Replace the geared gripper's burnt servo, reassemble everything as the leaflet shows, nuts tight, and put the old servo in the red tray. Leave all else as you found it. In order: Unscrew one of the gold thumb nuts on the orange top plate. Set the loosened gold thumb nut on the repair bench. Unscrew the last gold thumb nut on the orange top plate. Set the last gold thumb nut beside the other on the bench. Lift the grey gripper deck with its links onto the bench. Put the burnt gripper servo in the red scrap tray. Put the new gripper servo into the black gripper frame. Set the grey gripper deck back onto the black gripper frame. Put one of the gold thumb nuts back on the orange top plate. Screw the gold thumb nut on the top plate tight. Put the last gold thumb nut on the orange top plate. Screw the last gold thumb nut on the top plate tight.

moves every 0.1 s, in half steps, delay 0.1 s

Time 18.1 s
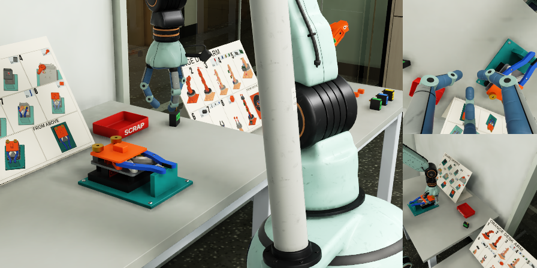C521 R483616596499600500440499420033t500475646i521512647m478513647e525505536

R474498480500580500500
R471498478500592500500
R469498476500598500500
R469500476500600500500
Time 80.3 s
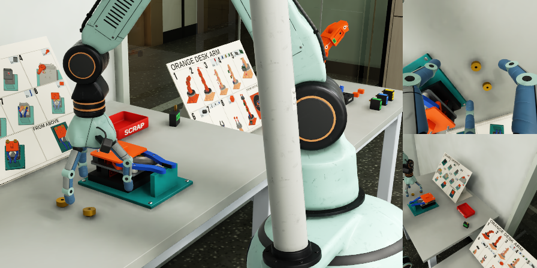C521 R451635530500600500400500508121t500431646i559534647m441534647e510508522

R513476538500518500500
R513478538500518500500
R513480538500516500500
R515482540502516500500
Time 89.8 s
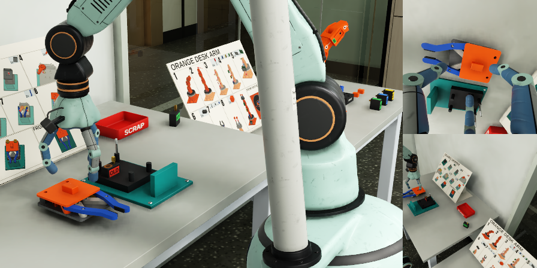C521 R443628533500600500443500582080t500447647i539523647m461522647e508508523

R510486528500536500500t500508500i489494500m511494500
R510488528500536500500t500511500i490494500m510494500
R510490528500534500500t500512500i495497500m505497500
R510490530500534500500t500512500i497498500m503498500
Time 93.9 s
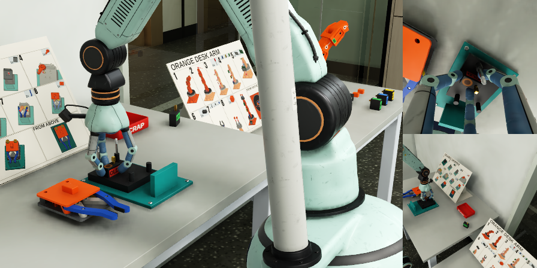C521 R453642561500600500557500582032t500477647i521512647m479513647e505514535

Rt500500499i495498500m504497500
Rt500499500i495498500m504497500
Ri495498500m504497500
Ri496497500m505497500
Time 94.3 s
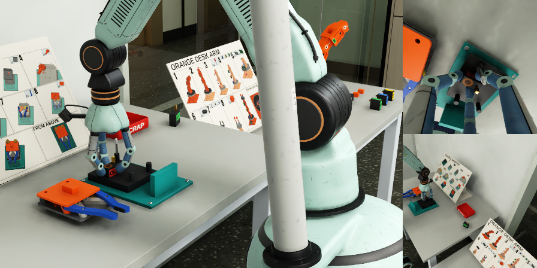C521 R453642561500600500557500582026t500476647i516509647m482510647e505513535

Rt500502499i499499499m502499499
Rt500508497i491495495m509495495
Rt500514494i484491490m516491490
Rt500517493i479489488m521489488
hold
Rt500510496i487493493m514493493
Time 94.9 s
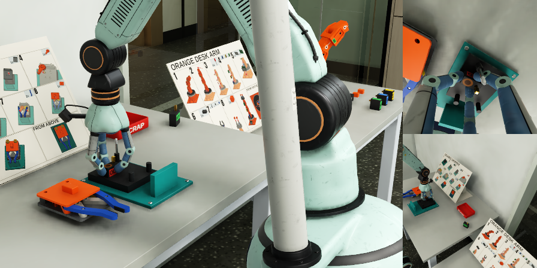C521 R453642561500600500557500582021t500479646i515508646m484508646e505514535

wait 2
Ri486494493
R500496500
R502478500
R502456500
R502446500
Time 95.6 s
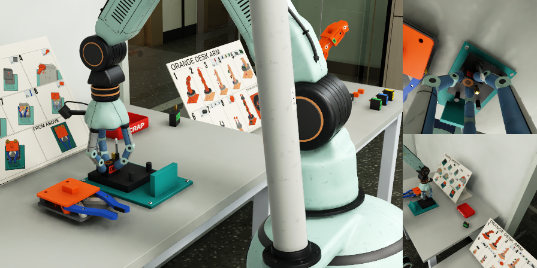C521 R453637561499600500557500582021t500479646i515508646m484508646e508511533

R500444502
R498440516500492498500
R499438536500480498500
R499450566500474500500
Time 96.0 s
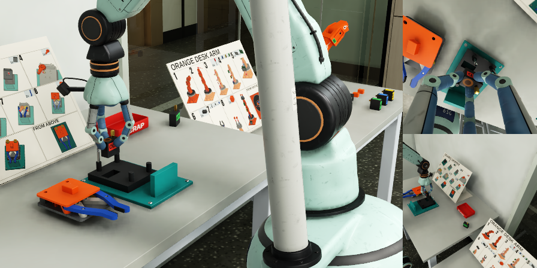C521 R453624565500600501550500586021t500479646i515508646m484508646e514508531

R498466593500470500500m515494493
R496482606500468498500t500511495i485493492m516493492
R495494610500468498500
R496500608500468498500t500512495i483492491m518492491
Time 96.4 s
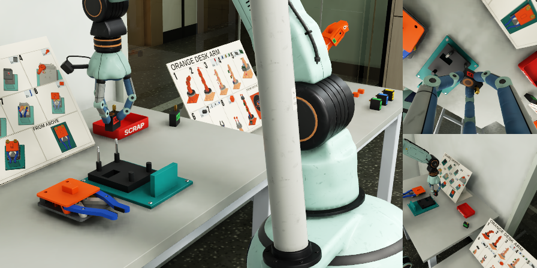C521 R452619587500600500529500596021t500479646i515508646m484509646e511512540

R495504610500468500500t500514494i481491489m519491489
R495506610502468500500t500514493i480491488m520490488
R496506608502468500500
R495504610502468500500
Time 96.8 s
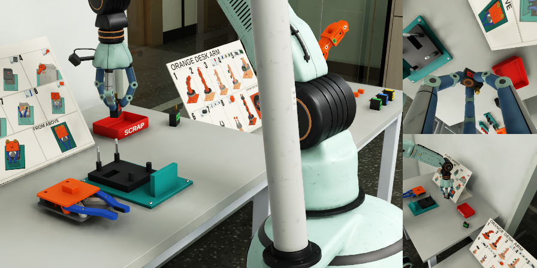C521 R451620612500600500504500600021t500480646i514509646m484509646e505522553

R496506608502468500500
R496512606502468500500
R496520604502470500500
R498534593502472500500
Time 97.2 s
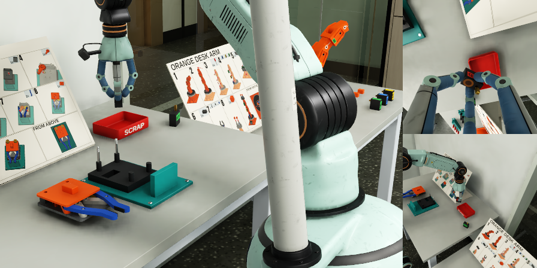C521 R450623636500600500480500598021t500480645i514509646m484509646e501538568

R499544568502476500500
R497540538502484500500
R498532514502492500500
R500518502
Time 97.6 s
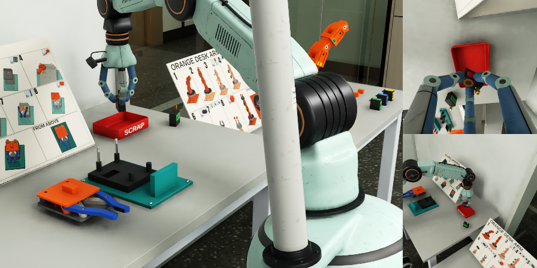C521 R450631646500600500467500594021t500480645i514509646m484509646e499551576

Rt500508497i486494493m515494493
hold
hold
Rm516494492
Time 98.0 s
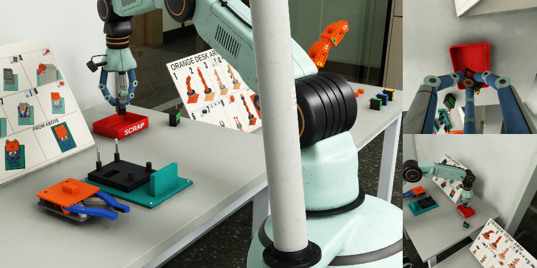C521 R450632646500600501467499594021t500479646i515509646m484509646e499551576

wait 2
R497522504502498500500
R495544507
R495546507502500500500
R497538504
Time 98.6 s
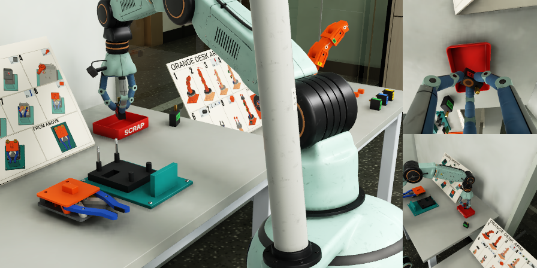C521 R449638647500600501466499594021t500479646i515509646m484509646e498554577

R500528500
R500522500i485495492
hold
hold
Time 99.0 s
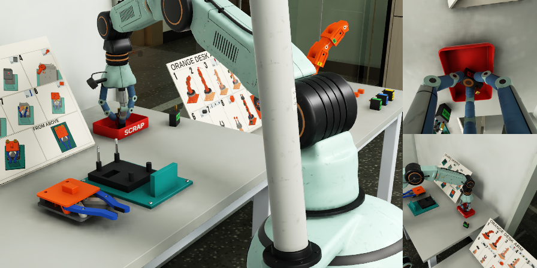C521 R449644647500600502466498594021t500479646i514509646m484509646e498556577

R500502500
hold
Rt500507497i488496495m512495494
Rt500502499i496499498m504498498
Rt500499500i501500500m499500500
Rt500497500i503501500m498501500
Rt500495500i504502500m496502500
Rt500489500i511507500m490506500
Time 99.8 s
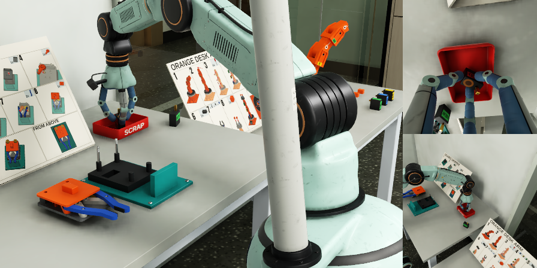C521 R449644647500600502466498594027t500476646i517510646m481510646e498556577

Rt500493500i510506500
R500500500m494504500
Rt500500501
Ri501500501
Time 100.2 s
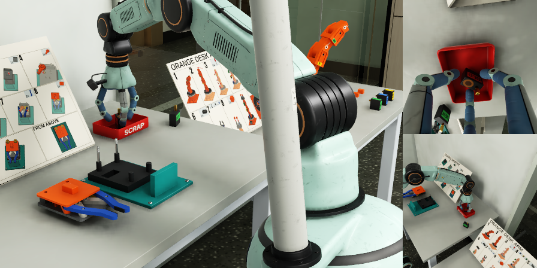C521 R449644647500600502466498594046t500469647i527516647m473516647e498556577

hold
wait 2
R500474500t500499500
R502448500500498500500
R512436504502486500500
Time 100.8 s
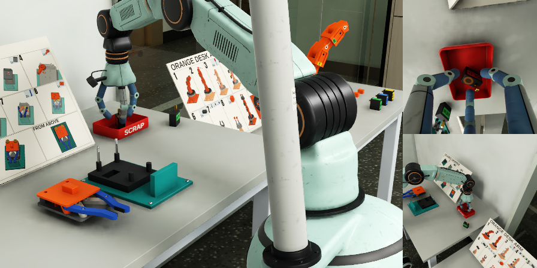C521 R449638647499600502466498594047t500469647i527516647m473516647e498553577

R525440509502470498500m499500500
R550450519501456496500
R570464523501450494500
R571476524503456496500
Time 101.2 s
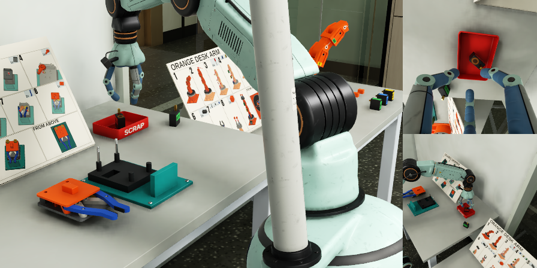C521 R459627651500600504439497579047t500469647i527516647m472516647e504545576

R560488520503464496500
R548494517501470496500
R544498516501472496500
R558502522503464496500
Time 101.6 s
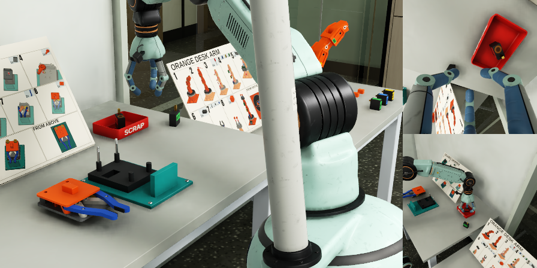C521 R471625655501600506421497562047t500469647i527516647m472516647e509541576

R573510526503456494500
R568524523501454494500
R548538519501458494500
R525540509501474496500
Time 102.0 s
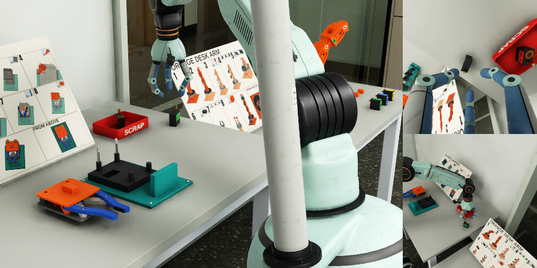C521 R485630660502600508405500532047t500469647i527516647m472516647e515540579

R510530503500488498500
R502516500
hold
hold
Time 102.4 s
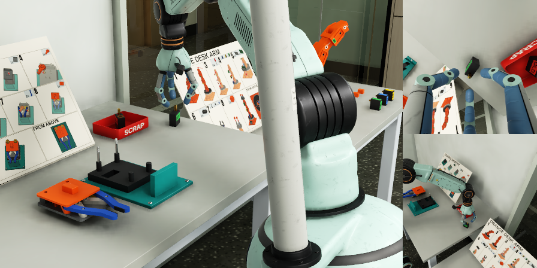C521 R486635660503600508404500527047t500469647i527516647m472516647e515541580

hold
R500500500
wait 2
R492490497500498500500
R487486494502496500500
R491500495502496500500
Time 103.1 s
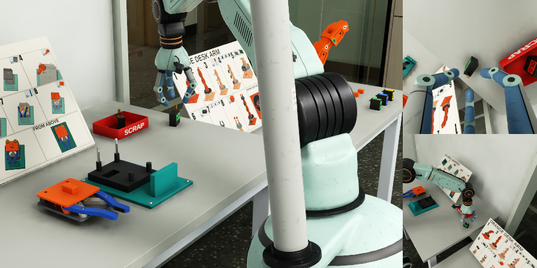C521 R484633660503600509403500526047t500469647i527516647m472516647e514540579

R496516497
R498516500
hold
R500500500
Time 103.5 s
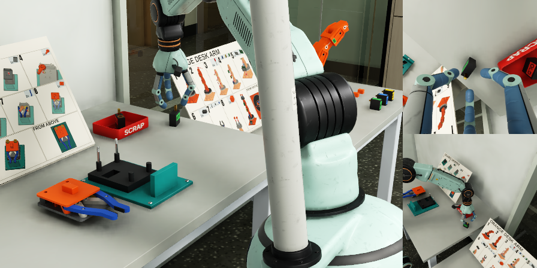C521 R484635660502600509403500525047t500469647i527516647m472516647e514541579

hold
hold
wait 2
R500522500
R500542500498500500500
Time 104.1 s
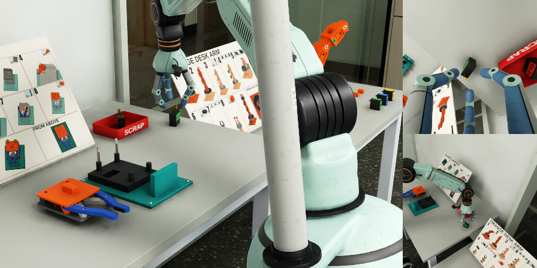C521 R484637660502600509403500525047t500469647i527516647m472516647e514542579

R500540502
R500530502
R500516500
hold
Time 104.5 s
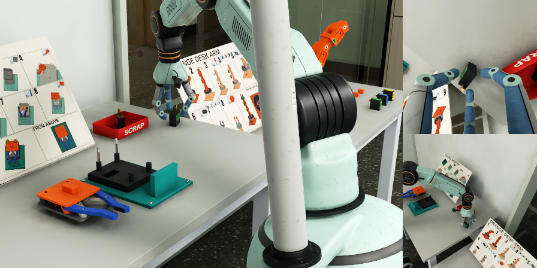C521 R484644660503600508403501525047t500469647i527516647m472516647e513545581

hold
Rt500506500i495497500m504498500
hold
Rt500506500i495497500m504498500
Rt500506500i495497500m504498500
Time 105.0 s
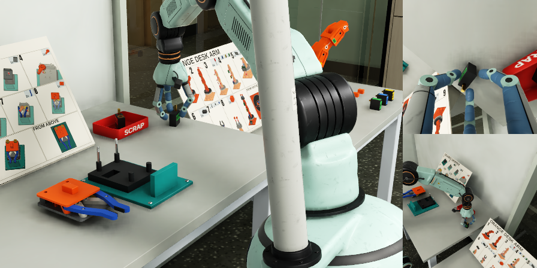C521 R484644660503600508403500525037t500474647i523513647m475514647e513545581

Rt500506500i495497500m504498500
Rt500506500i495497500m504498500
Rt500501499i499499499m504498500
Rt500504498i495497497m504498498
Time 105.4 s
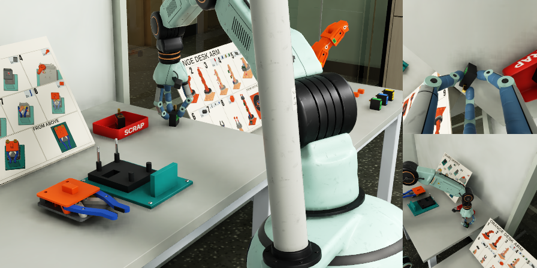C521 R484644660503600508403500525030t500479647i519511647m479513647e513545581

Rt500510496i488492494m511493495
Rt500517493i482489491m517489491
Rt500518492i483489491m518487490
Rt500519491i487488492m512488492
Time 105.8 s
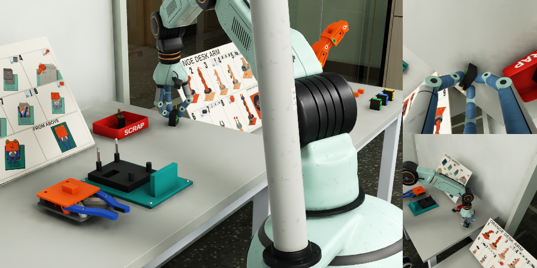C521 R484644660503600508403500525017t500480647i509511644m489510643e513545581

Rt500518492i489488492m509490494
hold
Ri491487493
R500496498
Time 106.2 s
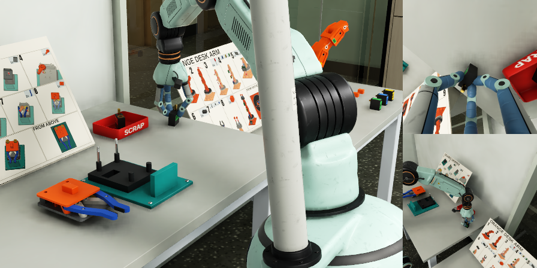C521 R484644660503600508403500525015t500480647i507511643m490510643e513545581

R499478496
R497458490502502500500t500518491i493487493m506489495
R489450464502506500500
R480448437502508500500
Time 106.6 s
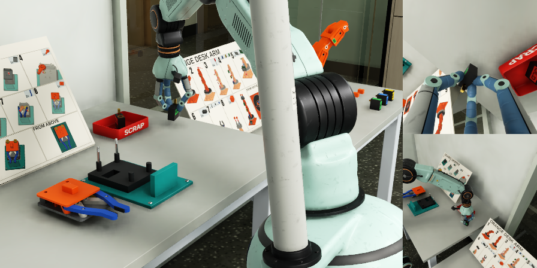C521 R483637656502600509404500527015t500480647i507510643m491510643e513539577

R474458420502508500500i494486493m505489495
R472468407502508502500
R471476403502508500500
R471480403502508500500i494485493m505488495
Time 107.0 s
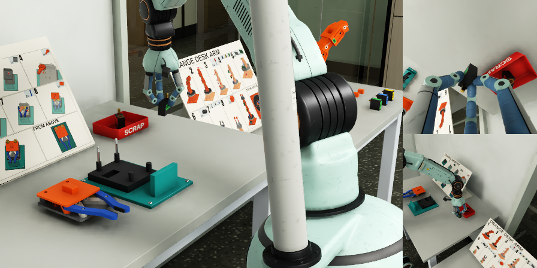C521 R477629637502599512406498533015t500480647i507510643m491510643e513524562

R469482403502510500500
R469482401502510500500
R469482401502508502500t500519491i495485493m504488495
R469482401502508502500
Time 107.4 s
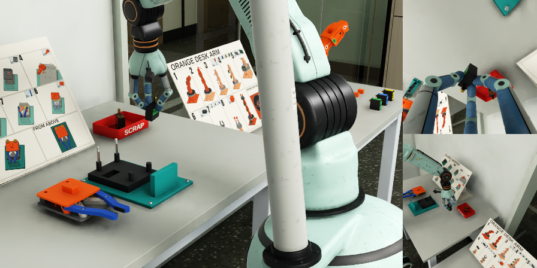C521 R470625615502599514408497540015t500479647i507510643m491510643e514514548

R469482403502510500500
R469484403502510500500i496484494m503488496
R469486403502508502500
R469490403502508502500
